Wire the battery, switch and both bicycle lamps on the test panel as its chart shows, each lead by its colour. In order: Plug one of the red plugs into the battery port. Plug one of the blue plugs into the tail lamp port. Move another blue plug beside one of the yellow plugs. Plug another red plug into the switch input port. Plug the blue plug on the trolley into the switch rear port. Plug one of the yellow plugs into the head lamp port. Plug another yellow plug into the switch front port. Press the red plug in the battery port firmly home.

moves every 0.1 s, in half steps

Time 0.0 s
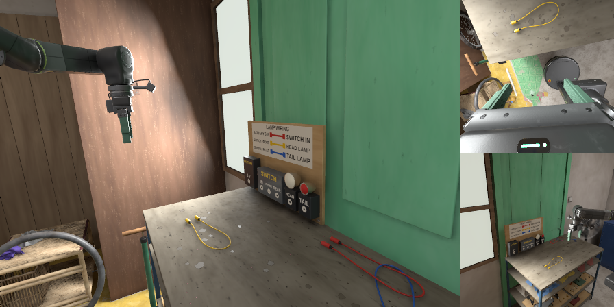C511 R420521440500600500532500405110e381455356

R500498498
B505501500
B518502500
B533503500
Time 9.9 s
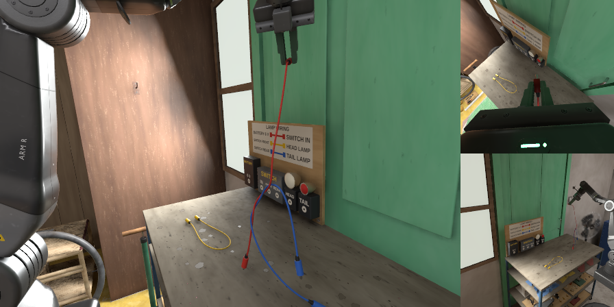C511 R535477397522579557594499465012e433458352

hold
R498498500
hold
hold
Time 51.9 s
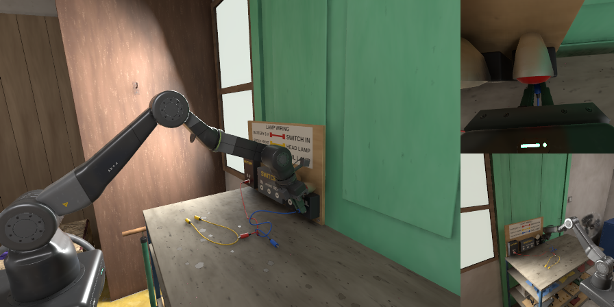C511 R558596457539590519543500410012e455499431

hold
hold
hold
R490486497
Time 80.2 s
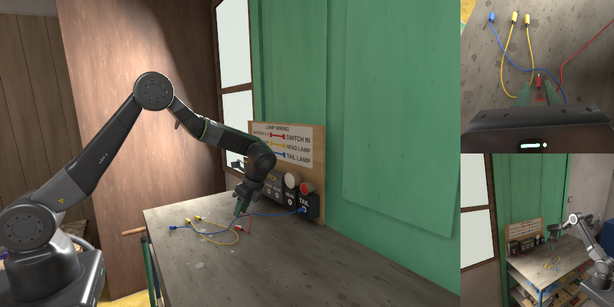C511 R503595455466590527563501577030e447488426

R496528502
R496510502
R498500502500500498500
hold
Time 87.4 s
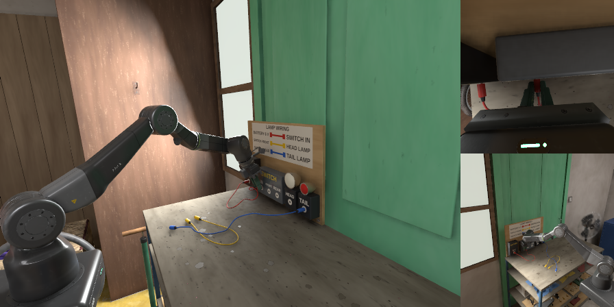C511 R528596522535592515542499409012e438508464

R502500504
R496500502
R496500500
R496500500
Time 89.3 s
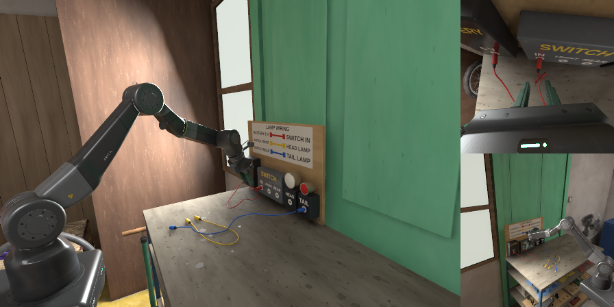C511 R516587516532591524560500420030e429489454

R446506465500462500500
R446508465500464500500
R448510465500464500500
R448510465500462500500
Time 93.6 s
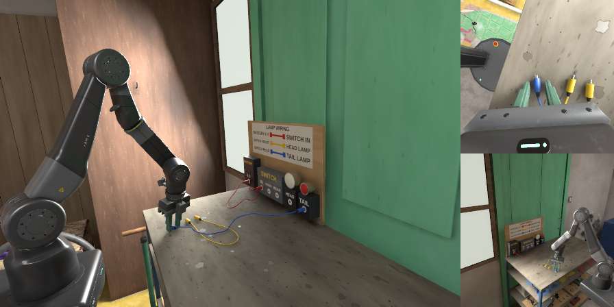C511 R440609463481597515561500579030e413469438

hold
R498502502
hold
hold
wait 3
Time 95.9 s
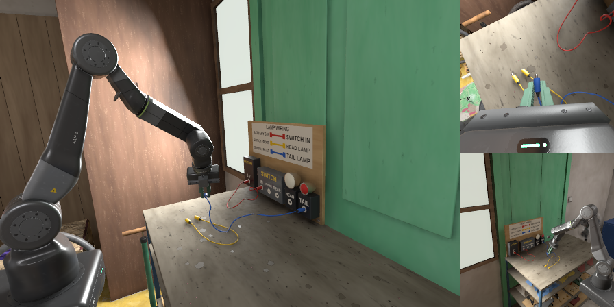C511 R473582472498591542600501503012e413463423

R545498513500536498500
R545498513500538498500
R545500513500538500500
R545500513500536500500
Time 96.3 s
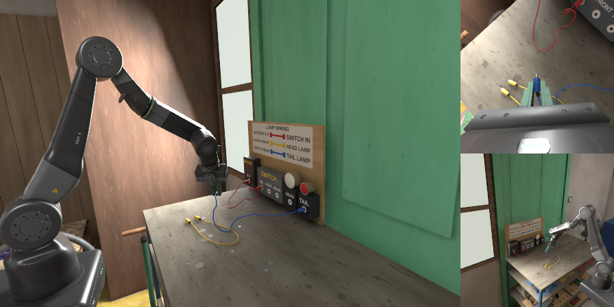C511 R484582475510591541597501474012e415465425

R545500511500536498500
R545498513500538498500
R545500513500538500500
R547502513500538500500
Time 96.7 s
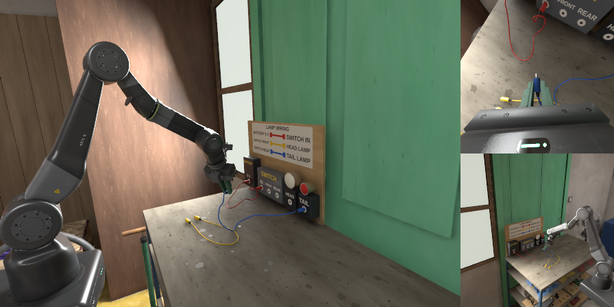C511 R494582477521591536585501448012e418467429

R559510519500538498500
R570522526502536496500
R580530531504536496500
R586536533504536496500
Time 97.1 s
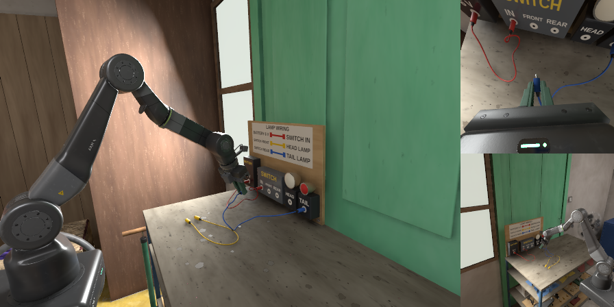C511 R510586482532590530567501426012e426475436

R586538535504536494500
R580534533502532494500
R566528528502522496500
R551522523502514498500
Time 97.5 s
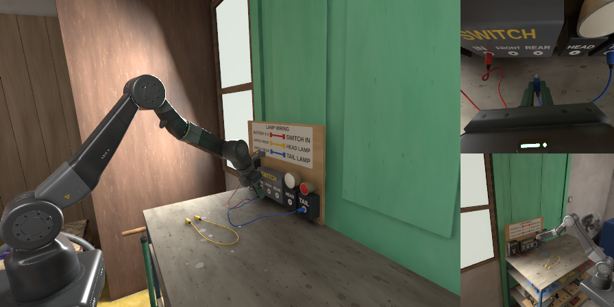C511 R528593489540589523548500412012e436487445

R543518521500510498500
R535516520500508498500
R519510513
R504502504
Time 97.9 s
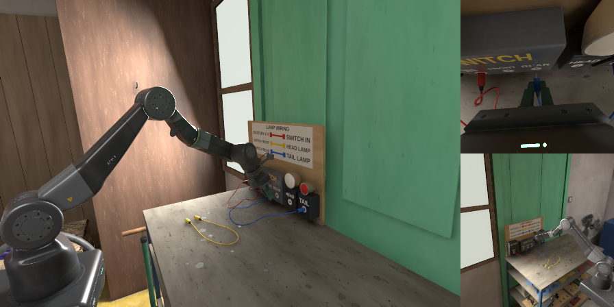C511 R536596493542588520543500410012e441495448

hold
hold
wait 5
R502498504500502500500
R508498506500504500500
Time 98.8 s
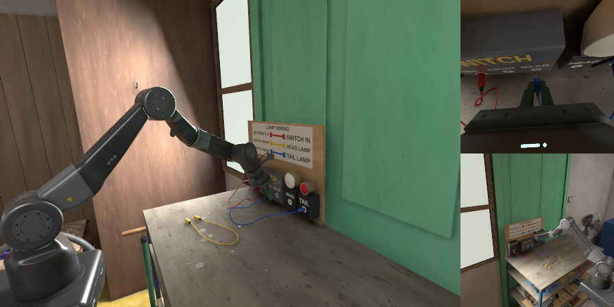C511 R536596493543588520542500409012e441495448

R510500507
R510500507
R510500507
R513498509
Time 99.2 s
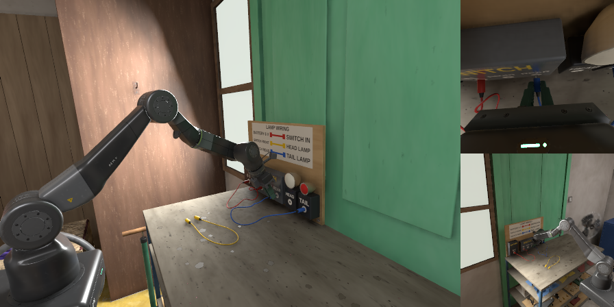C511 R539596494542589520541500409012e443497449

R515498509
R517500511
hold
hold
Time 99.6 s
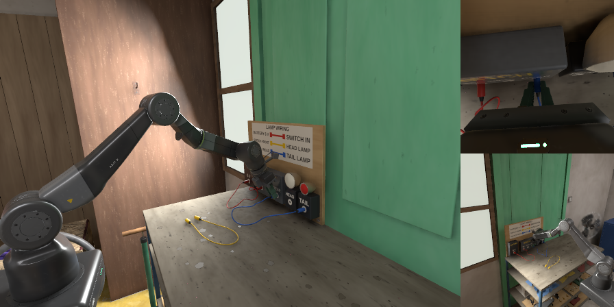C511 R540596495542589519541500409012e444499450

R500498502
R496498500
R494498500
R494498500
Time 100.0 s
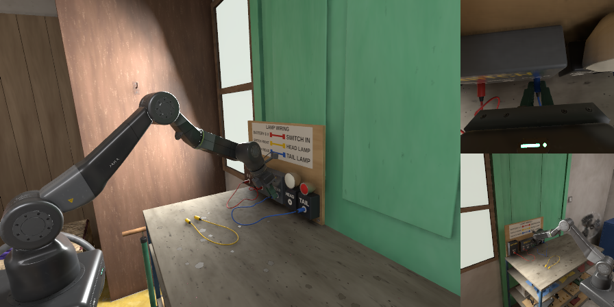C511 R540596495543588520541500409012e443498449

hold
hold
R494498500500500500518
hold
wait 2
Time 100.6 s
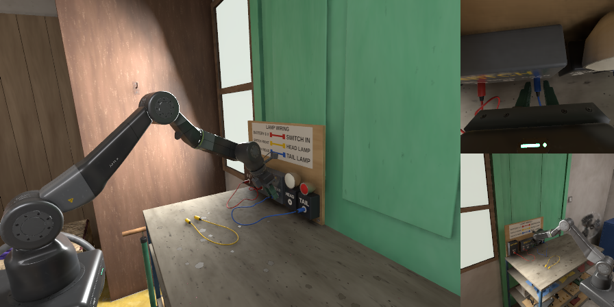C511 R540596495543588520541500409025e443498449

hold
hold
R490490497
R475468489
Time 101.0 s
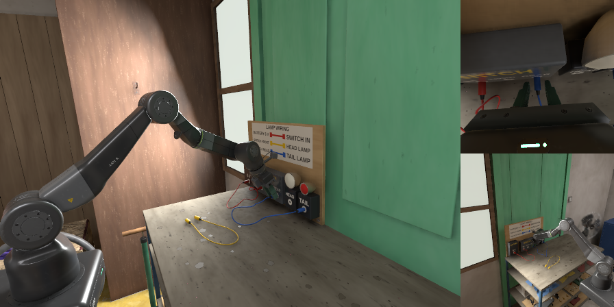C511 R539595494543588520541500409030e442497449

R463456486498490498500
R457462487498474500500
R455478489498466502500
R451490491500464500500
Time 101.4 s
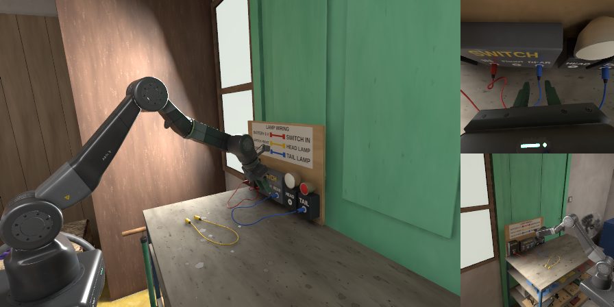C511 R531587491539588526556500417030e436487443

R447498493500462500500
R447504493498462502500
R449510493498462502500
R447510493498462502500
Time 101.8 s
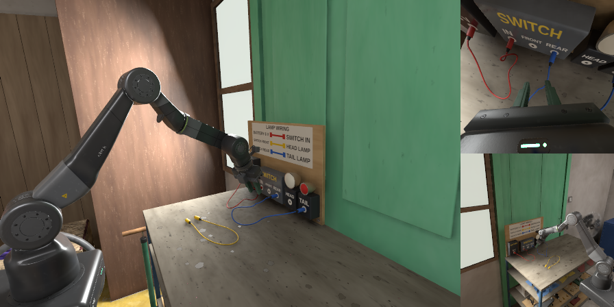C511 R520588489530589535577500437030e433481439

R448508495500464500500
R448510495500464500500
R447510493498462502500
R449508493498462502500
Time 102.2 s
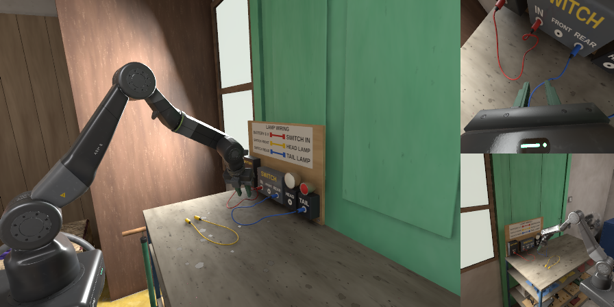C511 R508590488518589542592500461030e431478436

R447510493498462500500
R447510493498462500500
R447510493498462500500
R447510493500464500500
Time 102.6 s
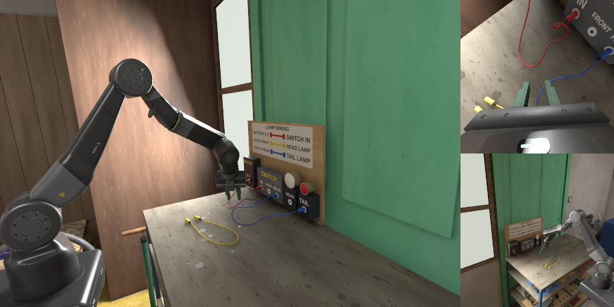C511 R497592486505589544599499489030e430476434

R447510493500464502500
R447510493498462500500
R448510495498462500500
R448510495498464500500
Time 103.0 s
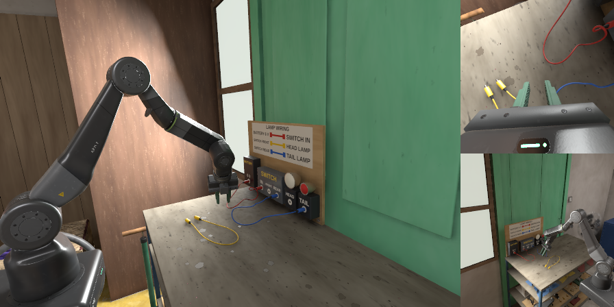C511 R487594484494590544599499515030e429475434

R449510493498464500500
R447510493498462500500
R447510493498462500500
R449510493500464500500
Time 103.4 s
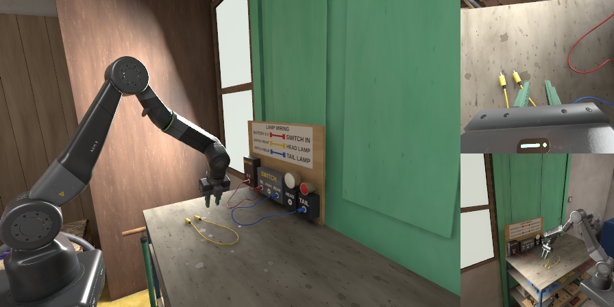C511 R475596482481590539589499545030e427475435

R447510493500464500500
R447510493498462500500
R456508495498468500500
R464506496498476500500
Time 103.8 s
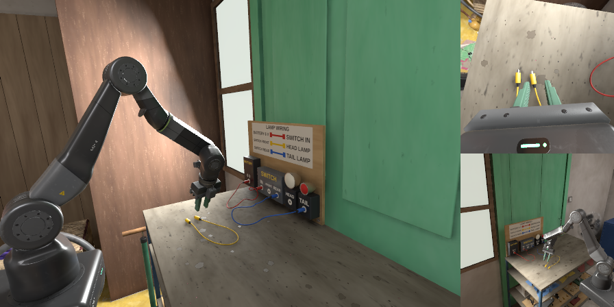C511 R464598481471590532574500568030e425475437

R476504497500484500500
hold
R498502500500498500500
hold
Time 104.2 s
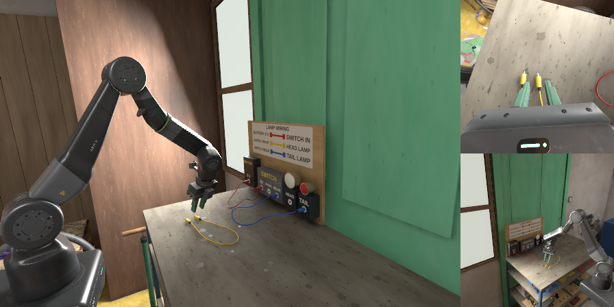C511 R461598480469590529568500573030e424474437

hold
R496516506
R493534510
R494542508498500500500
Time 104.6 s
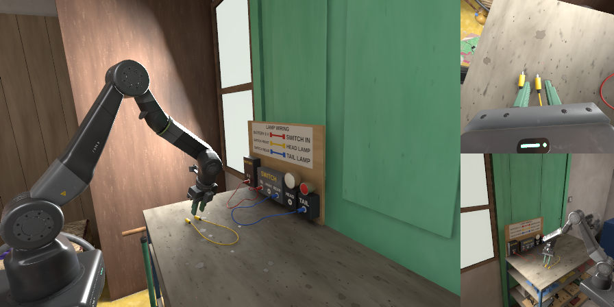C511 R461603481469590529568500573030e426476439

R496540506
R496532504
R496522502
R498510500
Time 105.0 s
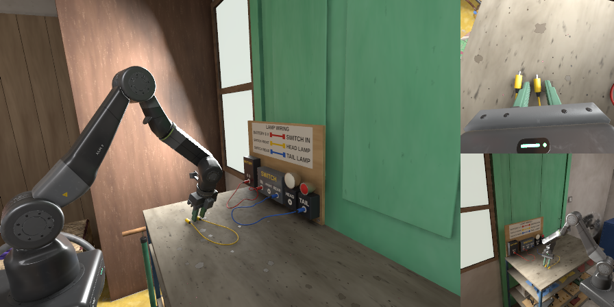C511 R460609482469591529568500573030e429480443

R498504502
hold
R498500502500500500469
R498500500
hold
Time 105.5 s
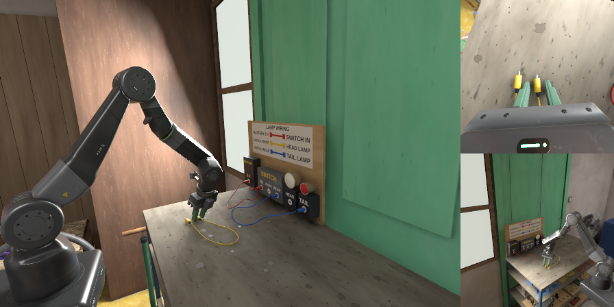C511 R460609482469591529568500573030e429480443

hold
hold
hold
hold
hold
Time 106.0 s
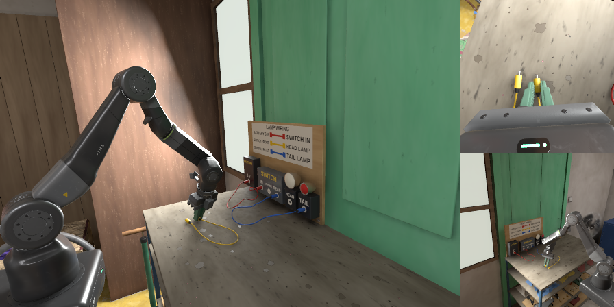C511 R460609482469591529568500573012e429480443

R498474502500502498500
R502448500500506498500
R510440495500516500500
R523446491500526500500
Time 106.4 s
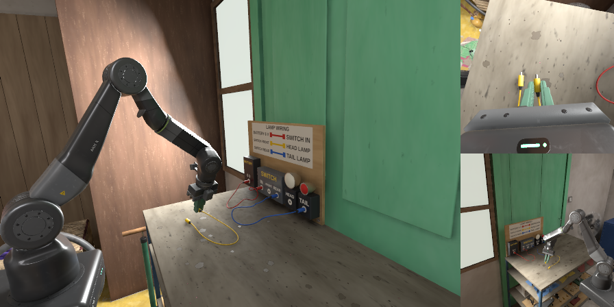C511 R462598481472591532575500566012e425475438

R531454486500532500500
R537462484500536500500
R539466486500536500500
R539468486500536500500
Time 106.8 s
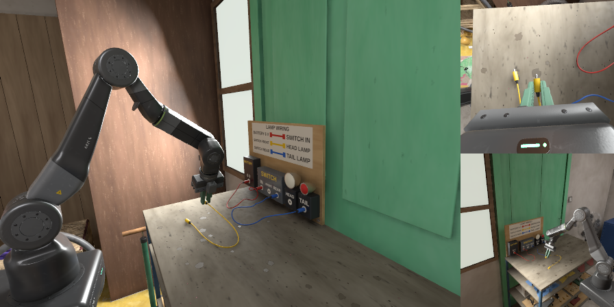C511 R471590477481591538590500544012e422470431

R539468484500538498500
R539468484498538498500
R541474486498538500500
R543482487500538500500
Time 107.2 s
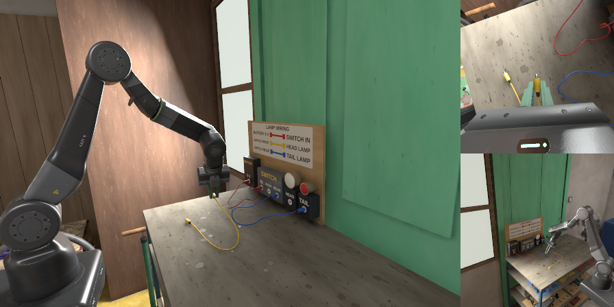C511 R481583474493591541599500516012e420467426

R545490487500536500500
R543494487500536500500
R545498489500538498500
R545500489500538498500
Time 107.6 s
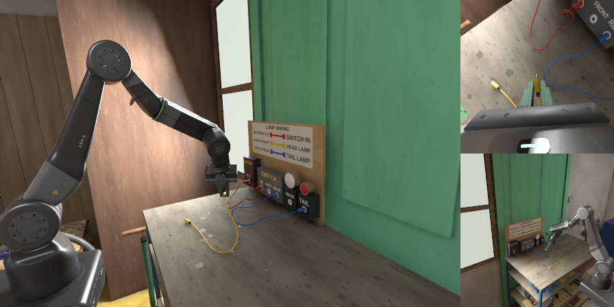C511 R491582470506591542599500487012e421467424

R545500489500538500500
R543500487500538500500
R543500487500536498500
R545498489500538498500
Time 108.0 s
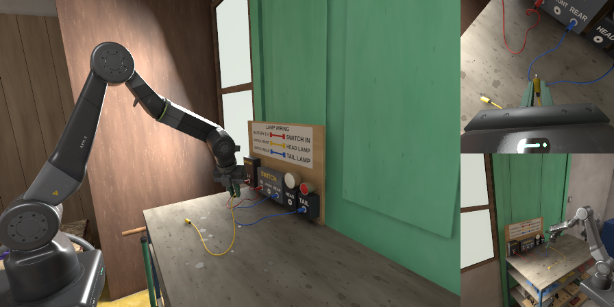C511 R502582467517591539591500459012e423468424

R545498489498538500500
R545500489498538500500
R550504491500538498500
R556510497500536498500
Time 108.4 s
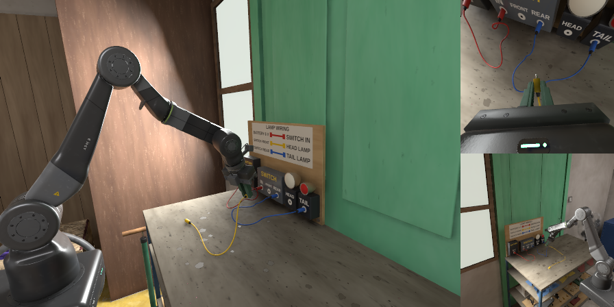C511 R513582465528591531575500434012e426471426

R570524506500536498500
R581538517500538500500
R583544521500536500500
R579540521500532498500
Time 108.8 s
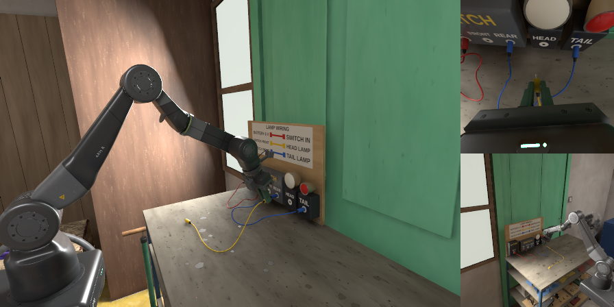C511 R531590468535591523554500416012e437481432

R567532520500524498500
R551524521500516498500
R543520521500512498500
R535516520500510498500
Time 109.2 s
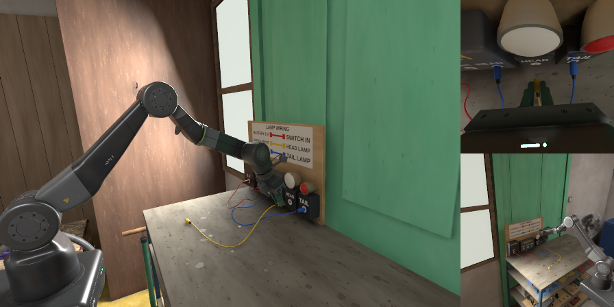C511 R543595472538591518543500410012e446492438

R519510513
R504502506
hold
hold
R502500504502500500500
